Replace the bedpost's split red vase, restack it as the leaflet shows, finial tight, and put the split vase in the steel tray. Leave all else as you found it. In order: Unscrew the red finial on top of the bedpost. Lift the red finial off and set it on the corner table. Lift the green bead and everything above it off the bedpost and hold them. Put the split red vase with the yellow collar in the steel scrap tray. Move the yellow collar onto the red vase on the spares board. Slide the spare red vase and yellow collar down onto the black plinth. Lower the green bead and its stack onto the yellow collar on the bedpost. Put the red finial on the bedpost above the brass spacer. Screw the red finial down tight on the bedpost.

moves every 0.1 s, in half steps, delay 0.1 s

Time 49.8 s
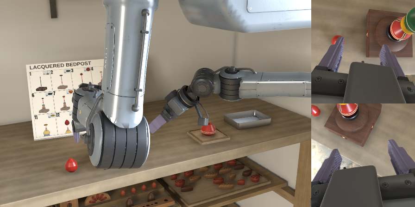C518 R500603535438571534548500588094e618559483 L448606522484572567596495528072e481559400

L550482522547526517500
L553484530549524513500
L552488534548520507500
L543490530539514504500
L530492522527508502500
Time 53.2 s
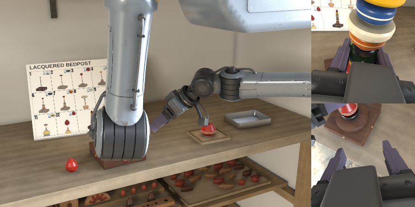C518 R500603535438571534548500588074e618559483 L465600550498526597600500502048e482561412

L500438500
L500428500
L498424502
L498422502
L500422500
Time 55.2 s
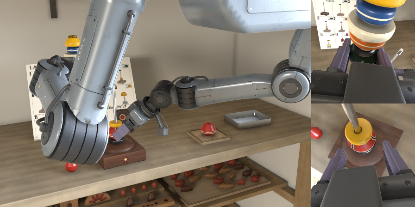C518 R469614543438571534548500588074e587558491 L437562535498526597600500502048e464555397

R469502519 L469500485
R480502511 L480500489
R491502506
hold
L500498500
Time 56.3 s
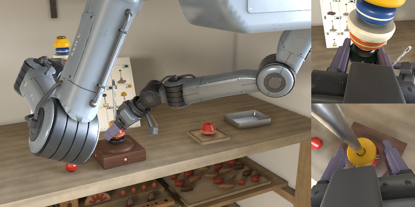C518 R463615546438571534548500588073e578555494 L431562531498526597600500502048e460553395

R500500500500500500460
R500500500500500500490
R500492500500500500490
R500482500500500500490
R500462500
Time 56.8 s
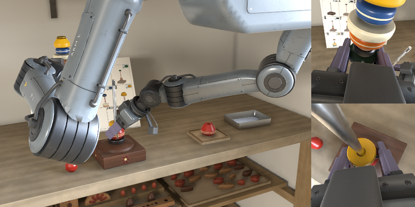C518 R463614546438571534548500588055e578555494 L431562531498526597600500502048e460553395

R500444502
R500426502
R498414500
R498406500
R498402500
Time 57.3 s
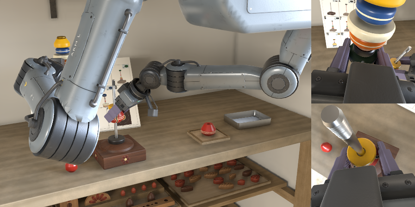C518 R463597546438571534548500588055e581556494 L431562531498526597600500502048e460553395

R498402500
R498404502
R500408502
R500414502
R505432503
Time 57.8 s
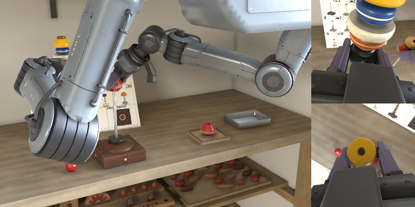C518 R463571546438571534548500588055e578555494 L431562531498526597600500502048e460553395

R513450508500502500500
R529470518500506500500
R545486527500508500500
R563498537500512500500
R574502543500516500500 L500500500
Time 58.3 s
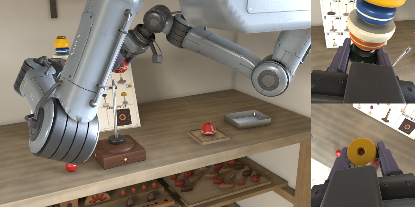C518 R469559550440571536551500586055e577555493 L431562531498526597600500502048e460553395

R576510545500516500500
R576516545500516500500
R576522543500516500500
R576528543500518500500e557508499
R575534541500518500500
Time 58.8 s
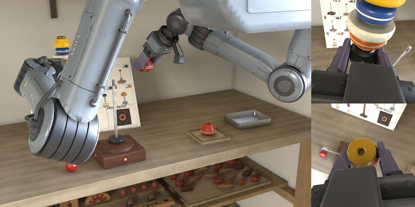C518 R488561561445571544563500578055e588558490 L431562531498526597600500502048e460553395

R575534541502516500500
R575536539500516500500
R575538539500518500500
R573536537500518500500
R573536539500518500500
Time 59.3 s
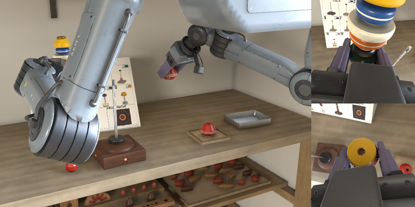C518 R511572573453571553576500566055e602560488 L431562531498526597600500502048e460552395

R575536539500518500500
R575536539500516500500
R575536539500516500500
R573538537502518498500
R575536537502518498500
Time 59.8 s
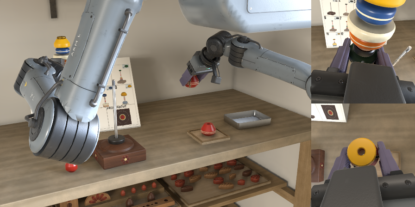C518 R531582584462571560585501553055e612560485 L431562531498526597600500502048e460552395

R575536537500518500500
R575536539500518500500
R575536539500516500500
R575536537500516500500
R575536537500518500500
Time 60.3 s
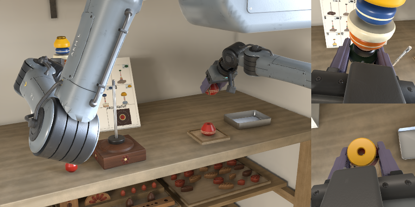C518 R552592595473571565593500538055e618559484 L431562531498526597600500502048e460552395

R575536537500518500500
R575536539500518500500e516494510
R575536537500516500500
R575534537500516500500
R575536537500518500500
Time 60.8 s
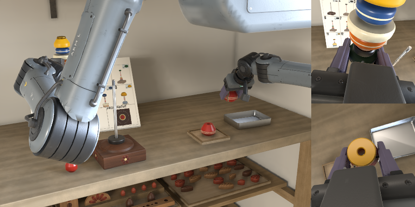C518 R573603605484571569598500522055e622558486 L431562531498526597600500502048e460552395

R570534535502518500500
R562528531502514500500
R550524524500512500500
R537518516
R522510511500504500500
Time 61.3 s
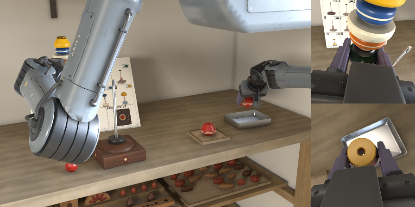C518 R591611614494571571600500508055e622556490 L431562531498526597600500502048e460552395

hold
R502500502500502498500
R500500500
R500500500500500500500
hold
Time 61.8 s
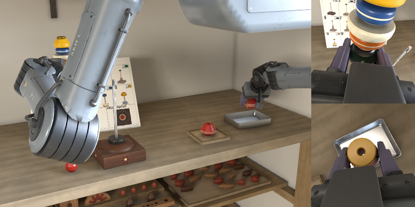C518 R594613615497571571600500505055e622556492 L431562531498526597600500502048e460552395

hold
R499506506
R498512514
R498522529
R500534538
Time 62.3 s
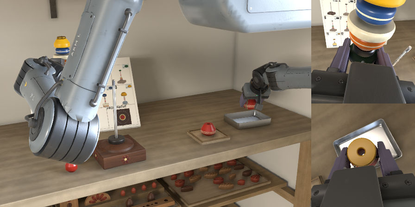C518 R594614617496571571600500505055e621556493 L431562531498526597600500502048e460552395

R499546535
R499552522
R499550508
R498542500
R500530498
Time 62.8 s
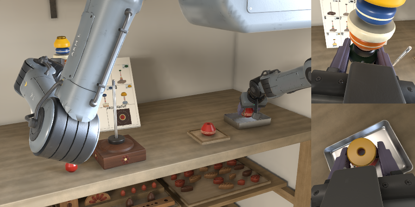C518 R594627624496571571600500506055e615554503 L431562531498526597600500502048e460552395

R500520500
hold
R500502500
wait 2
R500502500500500500510
R500502500500500500506
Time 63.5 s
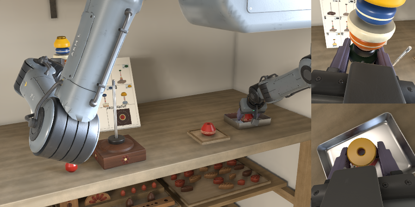C518 R593631624496571571600500506055e613553505 L431562531498526597600500502048e460552395

hold
hold
R500494502
R500488502
R500480500
